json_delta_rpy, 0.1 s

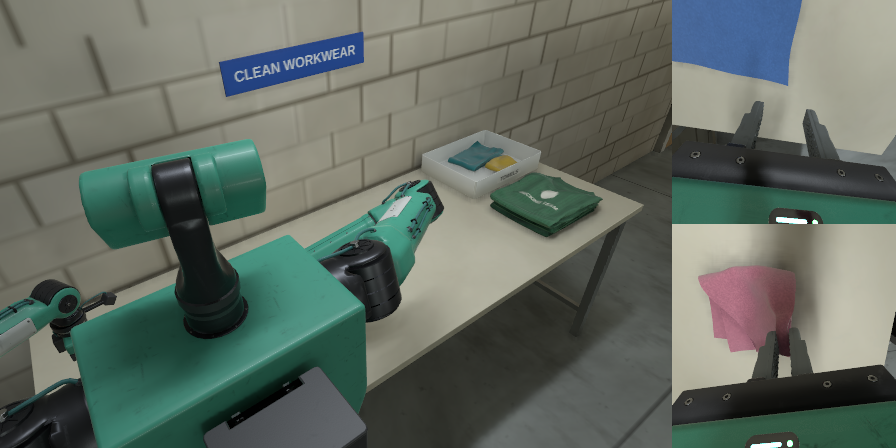R 384 -250 107, 1 -3 -100, -100 -2 -1, 13. L 542 216 184, -1 0 -100, -100 0 1, 46. Base. Camera -358 76 1025, 69 -44 -58, -57 -82 -5

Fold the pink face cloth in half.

{"right": {"position": {"x": 0.3, "y": -11.4, "z": 6.3}, "rotation": {"roll": 2.5, "pitch": 0.1, "yaw": 0.0}, "grip": 0.09}, "left": {"position": {"x": -0.2, "y": -0.4, "z": 0.2}}}
